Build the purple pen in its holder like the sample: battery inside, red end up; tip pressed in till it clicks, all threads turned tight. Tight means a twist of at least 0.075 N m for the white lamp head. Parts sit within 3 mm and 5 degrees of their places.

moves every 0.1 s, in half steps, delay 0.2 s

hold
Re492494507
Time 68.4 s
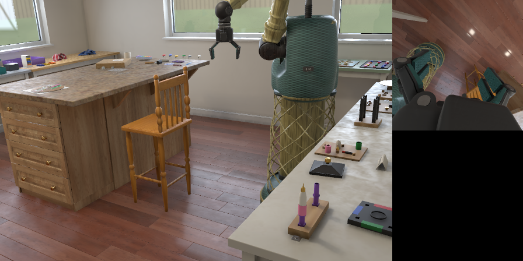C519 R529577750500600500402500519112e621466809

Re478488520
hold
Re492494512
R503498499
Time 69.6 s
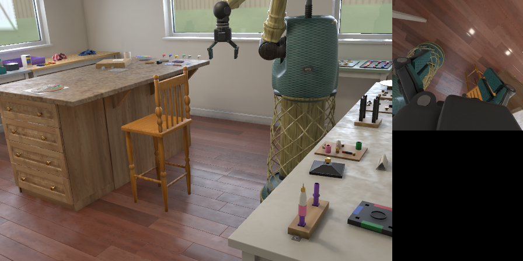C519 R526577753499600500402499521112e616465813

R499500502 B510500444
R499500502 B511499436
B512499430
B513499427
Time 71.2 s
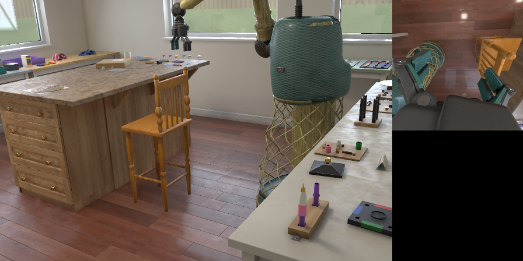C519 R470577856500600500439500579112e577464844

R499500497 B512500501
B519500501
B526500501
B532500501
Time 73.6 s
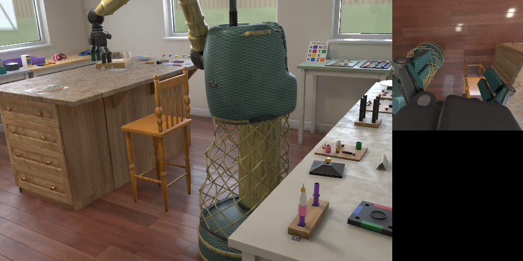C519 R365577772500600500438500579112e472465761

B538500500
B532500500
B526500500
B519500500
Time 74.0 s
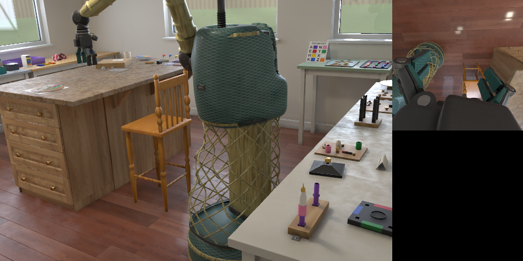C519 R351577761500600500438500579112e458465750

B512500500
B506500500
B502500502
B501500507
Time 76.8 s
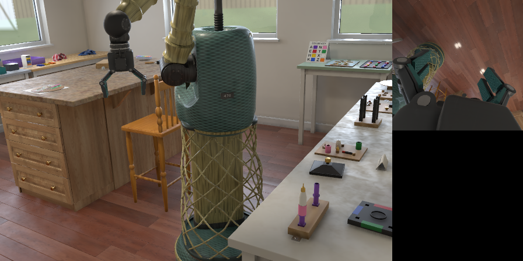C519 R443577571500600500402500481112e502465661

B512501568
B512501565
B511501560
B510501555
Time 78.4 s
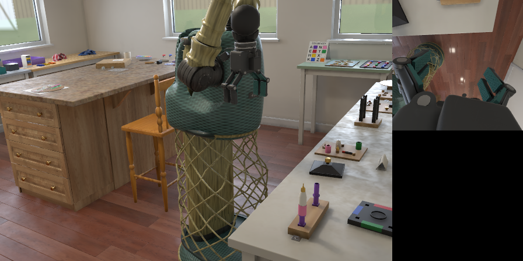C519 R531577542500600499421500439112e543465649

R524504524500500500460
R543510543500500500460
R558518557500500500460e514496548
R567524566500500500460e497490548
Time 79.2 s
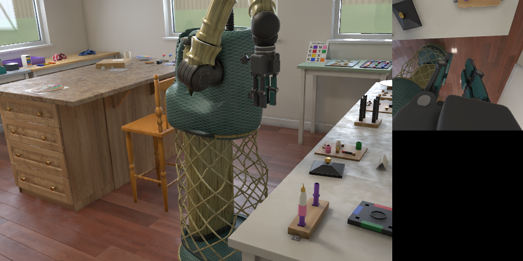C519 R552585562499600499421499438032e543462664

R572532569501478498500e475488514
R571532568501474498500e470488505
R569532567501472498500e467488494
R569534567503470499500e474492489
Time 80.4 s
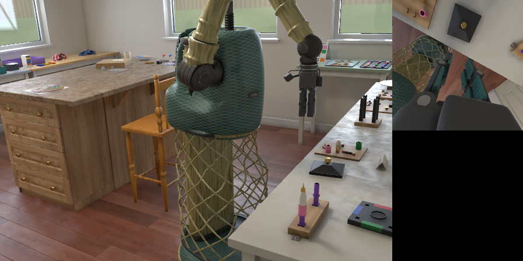C519 R598609607499600499470499404032e540461661

R566548564503472499500e538524461
R565552561501470498500e546528468
R562558559501470498500e551532463
R558562557501472498500e558538467
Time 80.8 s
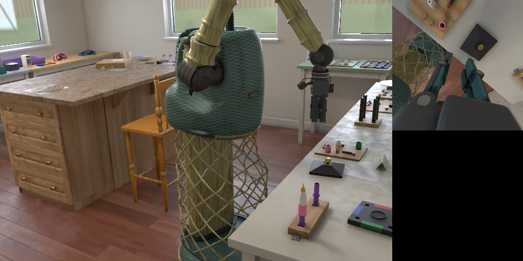C519 R613620622499600499493499400032e549466655

R555566551501474498500e561542469
R544568541501478498500e555544459
R530564529501486498500e545544453
R515550515e531534458
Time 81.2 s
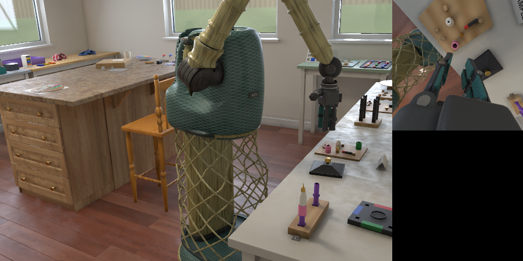C519 R625635633499600500512500401032e562475648

R506532505e517524466
R502514501e506512480
R500504500
hold
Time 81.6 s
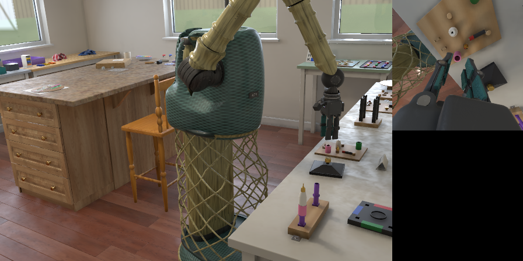C519 R627643635500600500514500401032e567481641

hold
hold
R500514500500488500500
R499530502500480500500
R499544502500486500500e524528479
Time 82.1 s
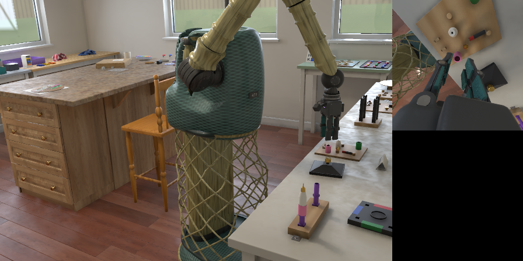C519 R627644635500600500518500402032e567482640

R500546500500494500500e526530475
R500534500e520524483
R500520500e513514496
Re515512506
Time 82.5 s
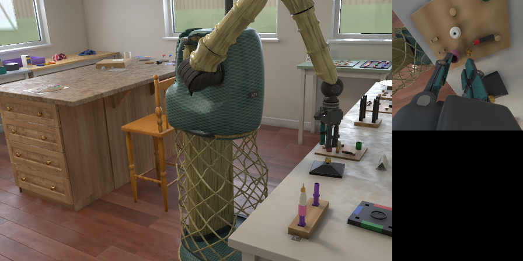C519 R627651635500600500525500403032e571487635

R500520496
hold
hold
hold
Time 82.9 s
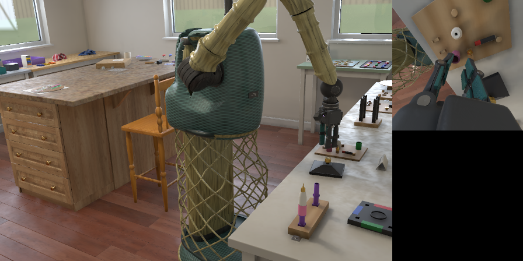C519 R627651636501600502525502403032e571487633

R500504496
R500490496
R501478498492502503500
R499468502
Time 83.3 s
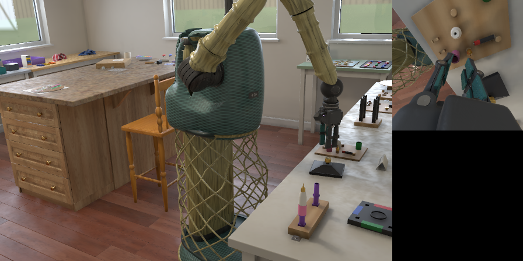C519 R627651635500600501525501403032e570487634

R499478502
R499494497497500501500
hold
hold
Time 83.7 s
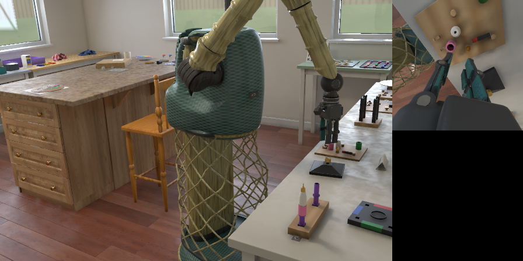C519 R627647635499600498524498403032e569483638

R501500503
hold
hold
hold
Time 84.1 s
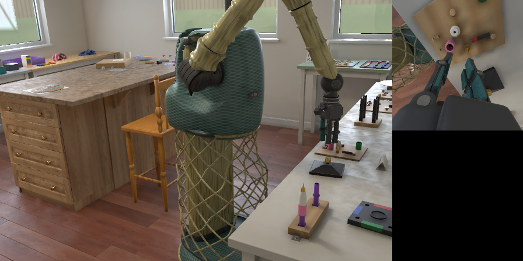C519 R627647635499600498524498403032e569484639

hold
R500496500501514498500
R500492500501530498500e494494499
R500488500500550500500e492494498
R501488503500568500500e495494506
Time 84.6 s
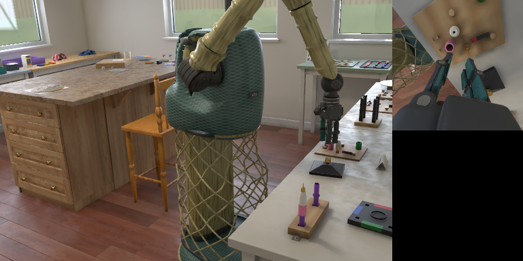C519 R627646635500600498517498401032e569483639

R504490505501578498500e495494509
R506490505501582498500e495496502
R506492505501582498500e497498501
R506494505501582498500e500498504
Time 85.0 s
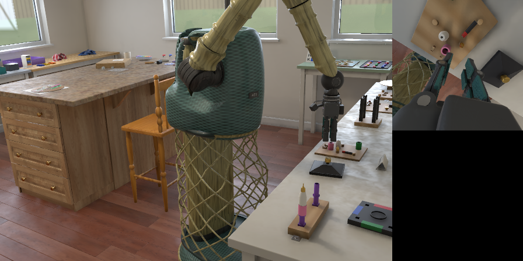C519 R627644635500600498472498404032e568482640

R507496508500582500500e500500500
R509498509502582501500e503502499
R510500507503582499500e503504495
R508502506501580498500e502504492
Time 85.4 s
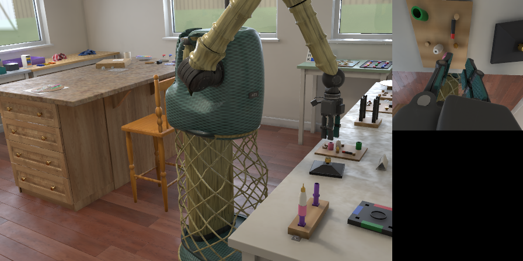C519 R629642637500600499416499446032e568481641

R505504507500572500500e505506496
R505506507500562500500e505506491
R504506505500544500500e502508488
R504506502500526500500
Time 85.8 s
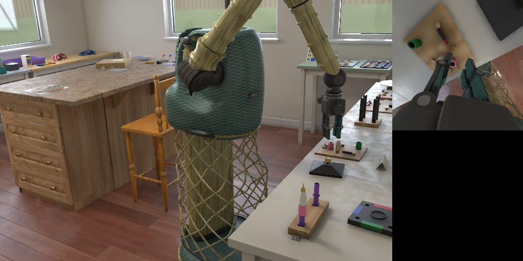C519 R631643639500600500400500501032e569483639

R502504501500512500500
hold
hold
hold
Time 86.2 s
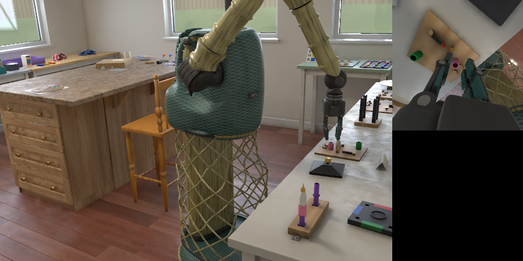C519 R631644639500600500402500518032e569483640

hold
hold
R498512504500512500500e506508492
R500526504500520500500e515516488
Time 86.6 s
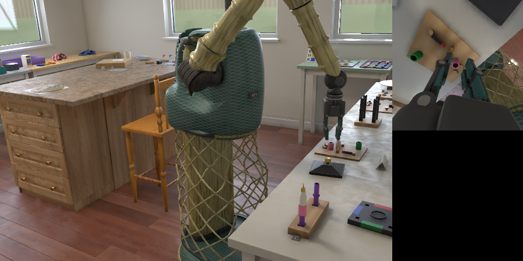C519 R631644639500600500402500518032e569483640

R500538504500514500500e523524482
R499542502e524528479
R499534502e521524486
R495534502e520524492
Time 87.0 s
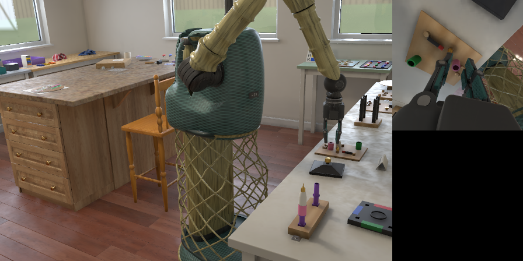C519 R631650640500600500404500528032e573487636

R495534502504500505500e516524486
hold
hold
hold
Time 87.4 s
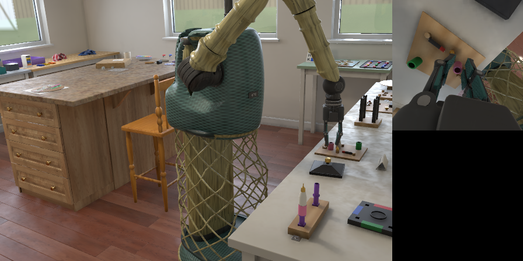C519 R633651639503600497404503528030e574487638

hold
hold
hold
hold
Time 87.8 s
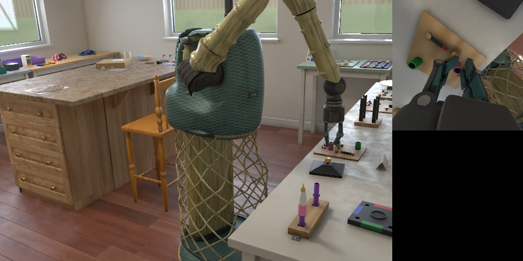C519 R632651639502600499404502527029e573488636

hold
hold
R490514502
R489502503
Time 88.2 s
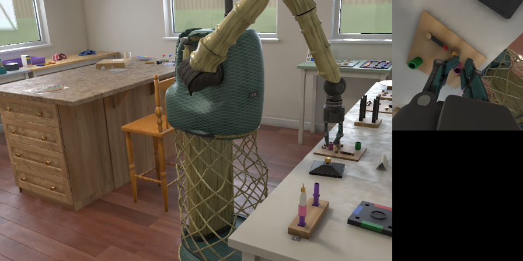C519 R632651639502600499404502528029e573488636

R492490503502502505500
R495480502502502505500
R496484503
R495496502501500503500
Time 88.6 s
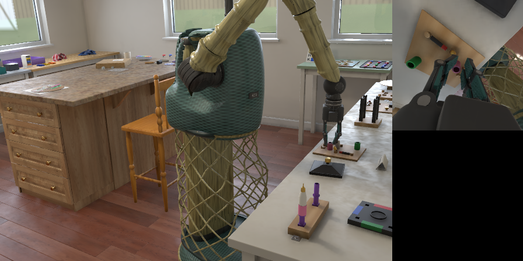C519 R631649640499600500404499529030e571487635

hold
hold
hold
R500500500
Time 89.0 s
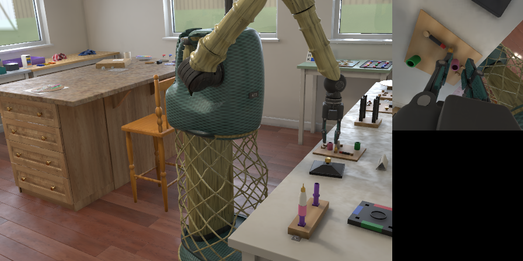C519 R630648640498600501404498529032e571487635

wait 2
R500494500500496500500
R500486500501488498500
R500486500501470498500
R500492500500452500500
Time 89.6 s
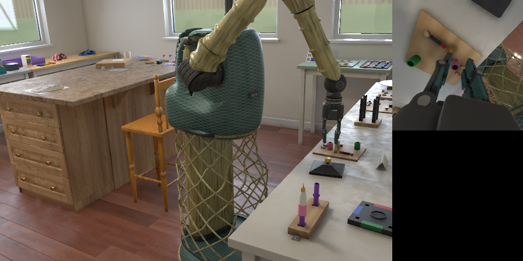C519 R630647640498600501403498526032e569486634

R500494500500436500500e480512447
R501492503501424498500
R501490503501420498500
R500492504501420498500
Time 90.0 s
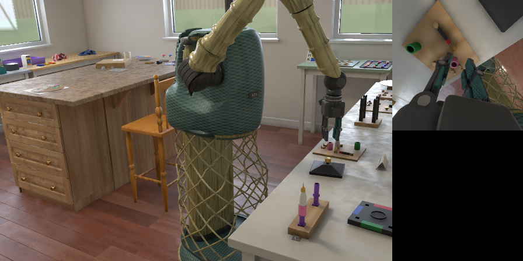C519 R630645640499600500401499485032e565488624

R503494506501422498500e479526435
R503496506500422500500
R502498505501420498500
R503498508501420498500e484536444
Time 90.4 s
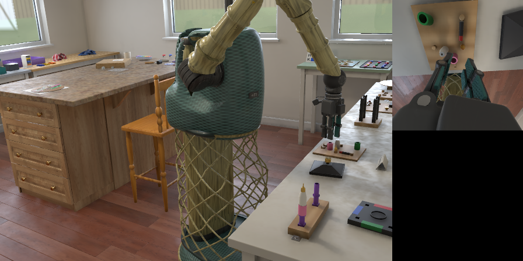C519 R631643641499600500428500431032e561493611

R503502508500420500500
R503504506500422500500e493540453
R503506506501432498500
R502506505501442498500e495530466
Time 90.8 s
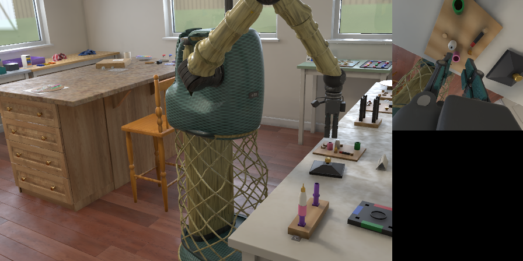C519 R631644643499600500482500402032e558501599

R501506503498458499500
R500506500498474499500
R501504503500488500500
hold
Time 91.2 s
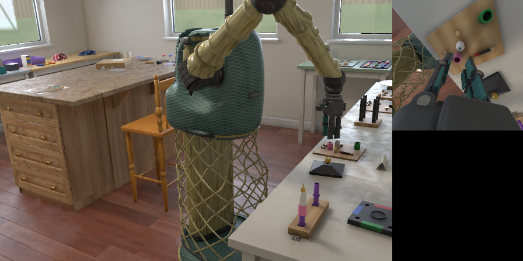C519 R632645643500600500521500402032e558505595

R500500500
hold
hold
R499514502
R497530501e515516497
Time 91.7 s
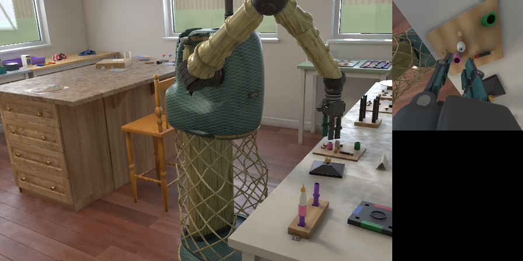C519 R632645643500600500524500403032e558506595

R498538499e518522496
R500536500
R500528500
R499516502
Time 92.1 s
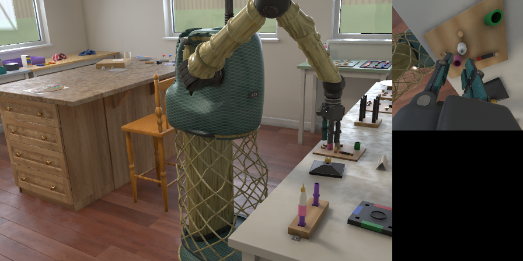C519 R631652643500600500524500403032e562510594

R500508500
R500502500
hold
hold
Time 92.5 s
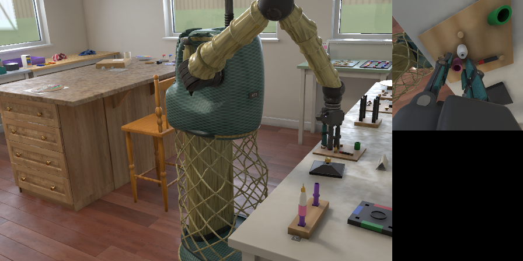C519 R631655643500600500524500403032e563511595

hold
R500500500500500500468
hold
hold
hold
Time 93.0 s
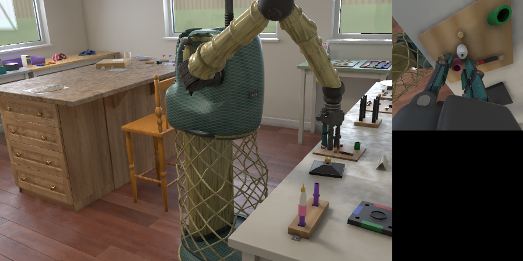C519 R631655643500600500524500403026e563510595

hold
hold
R500490500
R500472500
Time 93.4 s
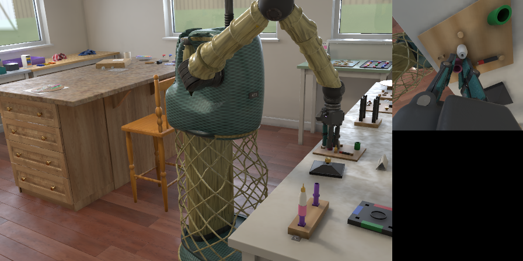C519 R631655643500600500524500403019e563510595

R497454496e471480492
R494446490e458478485
R487446468500502500500e444478478
R477450441500504500500e427482467
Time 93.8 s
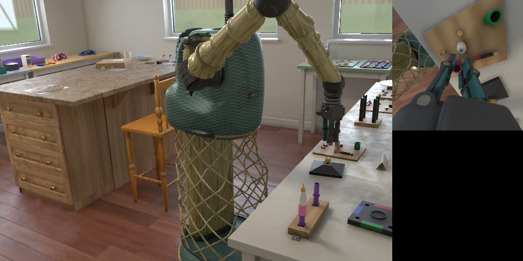C519 R631646642500600500524500403019e557506593

R467458420500506500500e416488458
R464466409500508500500e416492458
R463472406500510500500e416496461
R463478406499510502500e419500465
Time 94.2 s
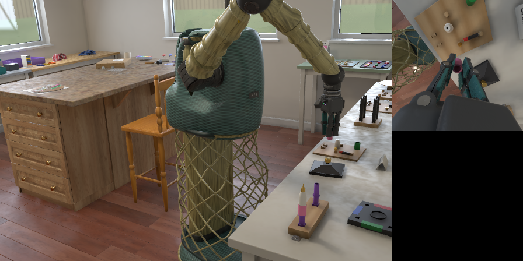C519 R624637626501600500519500402019e539503585

R461480405499510502500e424504469
R461482405499510502500e424504472
R461484405500510500500e425506475
R461486405499510502500e429510477
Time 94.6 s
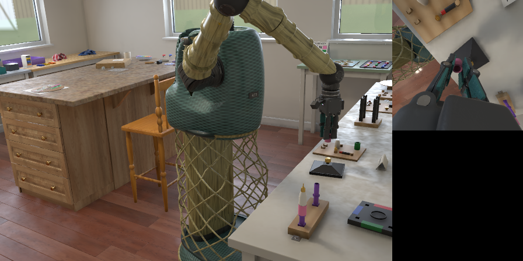C519 R616632605500600501512501401019e521504577

R462486404497510501500e432512478
R462488404497508501500e435512482
R461490405500508500500e439514484
R462490404500510500500e440516485
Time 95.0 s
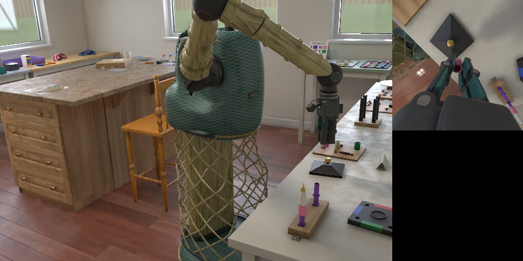C519 R607629583500600501505501400019e505507572

R462490404497510501500e447516486
R461492405497510501500e450516488
R461494405499510502500e455518488
R462494404499510502500e458520490
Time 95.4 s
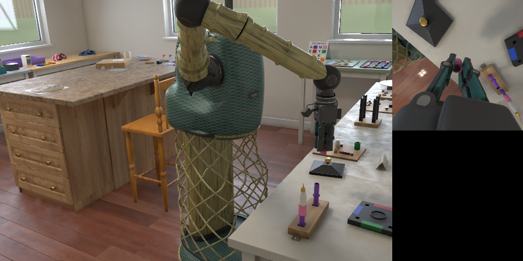C519 R598627562501600501497501400019e492511569

R462496404498510499500e463520490
R459498405498508499500e467520490
R463500411499506502500e473520491
R469502421499506502500e480522490
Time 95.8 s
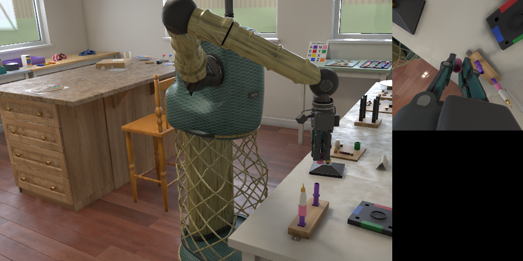C519 R589626540501600501490501400019e483516566

R478506439
R485508463
R493506483
R499502493
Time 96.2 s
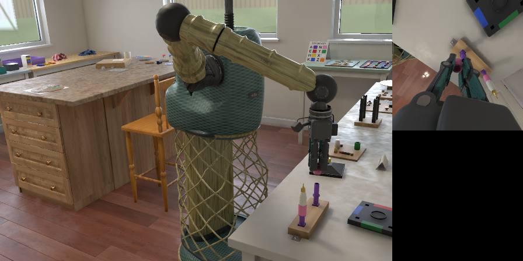C519 R583628526500600501488501401019e480520564

R501500498
hold
hold
hold
hold
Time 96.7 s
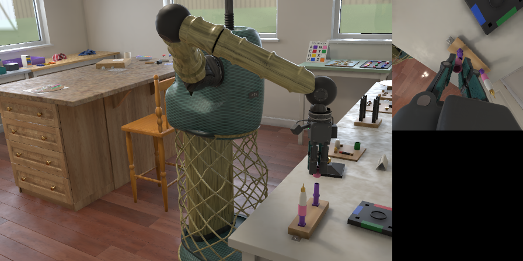C519 R583628525500600500488500401019e480521564

hold
hold
hold
hold
R501498503
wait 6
R500508496
R498516490
